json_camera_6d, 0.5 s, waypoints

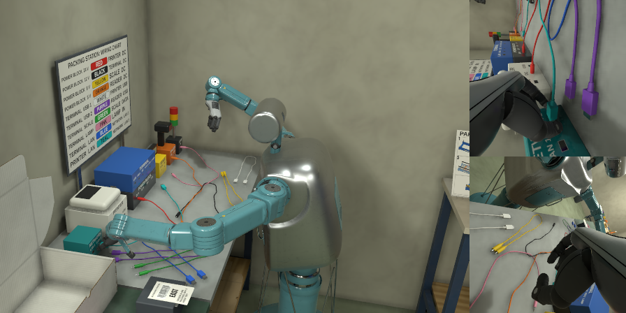R -111 -119 2230, -29 91 31, 31 40 -86, 12, tips 18 28 107, 17 66 108, 7 44 74. L -450 300 1631, -71 58 40, -20 38 -90, 13, tips 15 -27 124, 15 -67 126, 7 -44 74. Base. Camera 974, 4 -92 -40
{"right": {"position": [-0.111, -0.119, 2.230], "rotation": [0.904, 0.154, 0.400, 0.314, 0.395, -0.863], "gripper": 0.012, "thumb": [0.018, 0.028, 0.107], "index": [0.017, 0.066, 0.108], "middle": [0.007, 0.044, 0.074]}, "left": {"position": [-0.450, 0.300, 1.631], "rotation": [0.678, 0.720, 0.150, -0.201, 0.378, -0.904], "gripper": 0.013, "thumb": [0.015, -0.027, 0.124], "index": [0.015, -0.067, 0.126], "middle": [0.007, -0.044, 0.074]}, "base": [0.000, 0.000, 0.000]}

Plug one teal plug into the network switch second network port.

{"right": {"position": [-0.111, -0.119, 2.230], "rotation": [0.904, 0.154, 0.400, 0.314, 0.395, -0.863], "gripper": 0.013, "thumb": [0.018, 0.028, 0.107], "index": [0.017, 0.067, 0.107], "middle": [0.007, 0.044, 0.074]}, "left": {"position": [-0.450, 0.301, 1.630], "rotation": [0.678, 0.720, 0.150, -0.201, 0.378, -0.904], "gripper": 0.013, "thumb": [0.015, -0.027, 0.124], "index": [0.015, -0.067, 0.126], "middle": [0.007, -0.044, 0.074]}, "base": [0.000, 0.000, 0.000]}
